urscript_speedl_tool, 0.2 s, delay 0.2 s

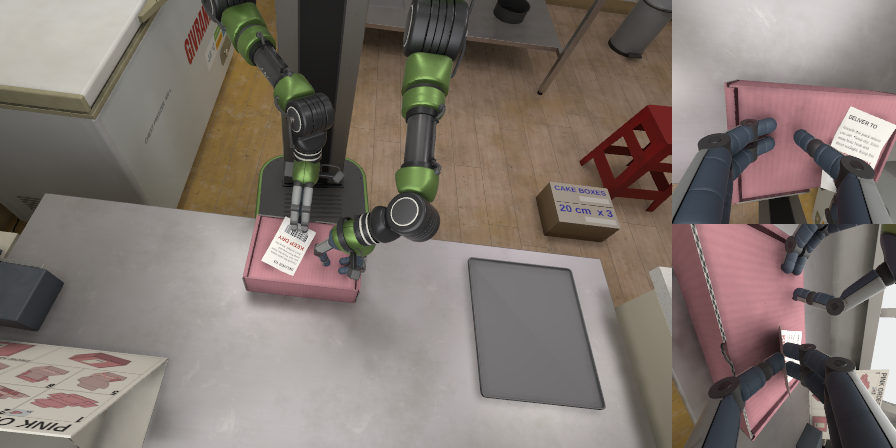R -20 733 437, -7 59 -81, -5 -81 -59, 0, tips 0 -6 144, 12 6 146, -12 6 146. L 60 750 356, -21 98 0, -97 -21 9, 19, tips 0 19 145, 12 -16 146, -12 -17 146. Base. Camera 1624, 7 85 52, 100 -8 0

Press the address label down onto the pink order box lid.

speedl(in_tool([-0.007, 0.039, -0.016, -0.10, -0.01, -0.01]), a=5) # right
rq_move(255) # right
set_thumb([0.000, 0.000, 0.000]) # right
set_index([0.000, 0.000, 0.000]) # right
set_middle([0.000, 0.000, 0.000]) # right
speedl(in_tool([0.000, 0.000, 0.000, 0.00, 0.00, 0.00]), a=5) # left
rq_move(212) # left
set_thumb([0.000, 0.000, 0.000]) # left
set_index([0.000, 0.000, 0.000]) # left
set_middle([0.000, -0.009, 0.002]) # left
set_base([0.000, 0.000, 0.00])
